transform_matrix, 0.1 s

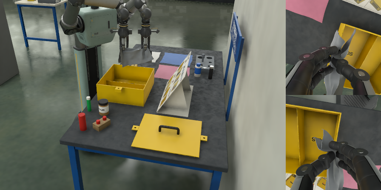R 422 -12 260, -1 -1 -100, -75 66 0, 0, tips 0 -5 144, 23 1 145, 0 12 148, -23 16 146. L 522 103 263, 0 0 -100, 75 -67 0, 0, tips 0 5 145, 23 0 145, 0 -12 149, -23 -6 145. Base. Camera 1887 -1109 912, -66 57 -49, 65 76 1
right matrix: -0.663 -0.749 -0.008 0.422 -0.749 0.663 -0.010 -0.012 0.013 -0.001 -1.000 0.260; gripper: 0.000; thumb: 0.000 -0.005 0.144; index: 0.023 0.001 0.145; middle: 0.000 0.012 0.148; ring: -0.023 0.016 0.146
left matrix: 0.666 0.746 0.002 0.522 0.746 -0.666 0.000 0.103 0.001 0.002 -1.000 0.263; gripper: 0.000; thumb: 0.000 0.005 0.145; index: 0.023 0.000 0.145; middle: 0.000 -0.012 0.149; ring: -0.023 -0.006 0.145
base: 0.000 0.000 0.000

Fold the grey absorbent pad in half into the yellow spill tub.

right matrix: -0.663 -0.749 -0.007 0.421 -0.749 0.663 -0.010 -0.011 0.012 -0.002 -1.000 0.260; thumb: 0.000 0.002 0.141; middle: 0.000 0.004 0.145; ring: -0.023 0.016 0.145
left matrix: 0.666 0.746 0.004 0.521 0.746 -0.666 -0.001 0.104 0.002 0.003 -1.000 0.264; thumb: 0.000 -0.003 0.142; index: 0.023 0.001 0.145; middle: 0.000 -0.002 0.145; ring: -0.023 -0.005 0.146
base: 0.017 0.017 -0.096
